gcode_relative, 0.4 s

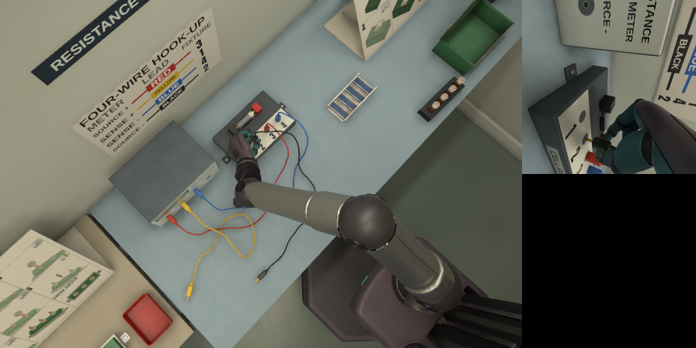R 665 5 74, 8 -80 -60, 99 13 -5, 3, tips 17 34 125, 16 58 126, 7 45 63, -10 43 57, -22 42 51. Base. Camera 406 242 1160, 15 -16 -98, -72 -69 0

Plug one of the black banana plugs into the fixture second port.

G91 G1 X-0.9 Y-0.2 Z-3.3 A0.0 B0.0 C0.0 S0.0
M100 (index) 0.2 -1.1 -0.7
